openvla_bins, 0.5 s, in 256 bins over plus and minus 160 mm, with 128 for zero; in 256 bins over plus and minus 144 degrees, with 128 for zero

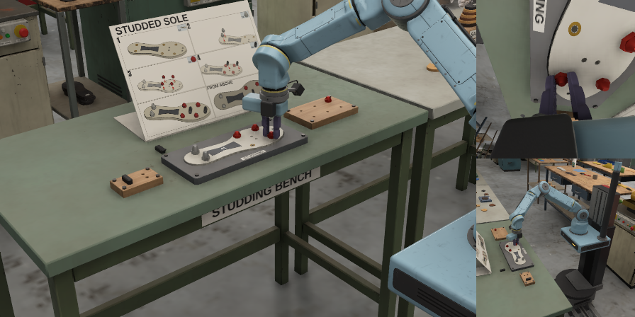R 88 -63 1643, 3 89 46, -88 -20 44, 16. Base. Camera 1608, -3 -89 -45

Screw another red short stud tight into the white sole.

126 128 127 128 143 136 0 128 128 128
